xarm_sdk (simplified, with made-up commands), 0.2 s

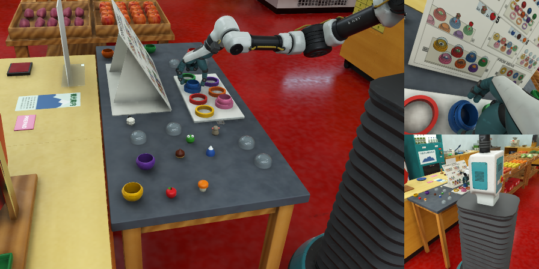R 474 -597 864, 0 0 -100, 79 -61 0, 57, tips 15 11 124, 23 82 126, 7 83 125, -10 41 63, -22 39 57. Base. Camera 1020 545 1463, -39 -74 -55, -90 43 5
arm.set_servo_cartesian([473.6, -596.8, 864.1, 179.8, -0.2, 52.3])
arm.set_gripper_position(502)
arm.move_thumb(14.7, 11.1, 124.4)
arm.move_index(23.4, 82.5, 125.6)
arm.move_middle(6.7, 83.1, 125.2)
arm.move_ring(-10.0, 41.0, 62.6)
arm.move_little(-21.7, 38.7, 56.9)
base.move(0.0, 0.0, 0.0)

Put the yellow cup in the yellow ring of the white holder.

arm.set_servo_cartesian([476.1, -579.2, 892.8, 179.3, 0.1, 51.8])
arm.set_gripper_position(547)
arm.move_thumb(14.7, 8.1, 124.4)
arm.move_index(23.4, 85.5, 125.6)
arm.move_middle(6.7, 85.3, 125.2)
arm.move_ring(-10.0, 40.8, 64.1)
arm.move_little(-20.8, 38.8, 58.4)
base.move(0.1, -0.2, 0.0)
